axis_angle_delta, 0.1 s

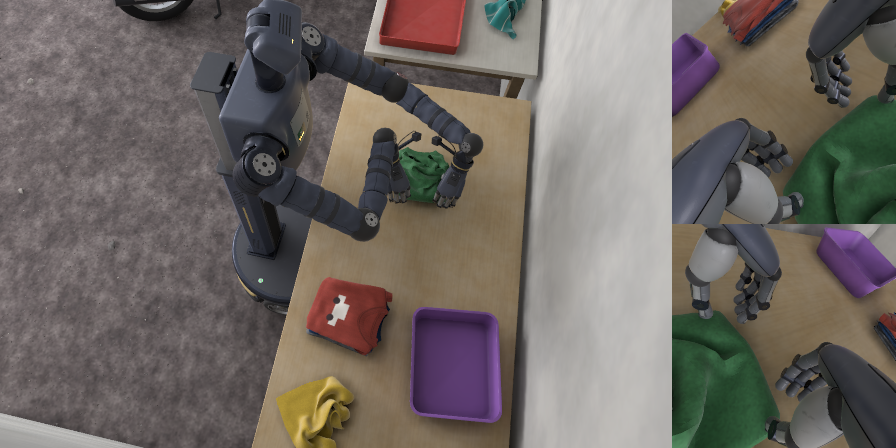R 430 36 832, 1 16 -99, 57 -81 -12, 30, tips 15 24 124, 21 69 125, 4 70 125, -13 70 121, -28 72 109. L 562 49 832, -8 14 -99, 21 97 12, 30, tips 15 -24 125, 21 -69 125, 4 -69 125, -12 -70 121, -28 -72 109. Base. Camera 469 -887 2382, -13 43 -89, 97 24 -2

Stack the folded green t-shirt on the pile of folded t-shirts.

right position: 0.2 0.0 -1.4; thumb: 0.0 0.0 0.0; index: 0.0 0.0 0.0; middle: 0.0 0.0 0.0; ring: 0.0 0.0 0.0; little: 0.0 0.0 0.0
left position: 0.0 0.1 -1.4; rotation: -0.74 -0.67 0.03 0.5; thumb: 0.1 0.0 0.0; index: 0.0 0.0 0.0; middle: 0.0 0.0 0.1; ring: 0.0 0.0 0.0; little: 0.0 0.0 0.0
base: 0.0 0.0 0.0
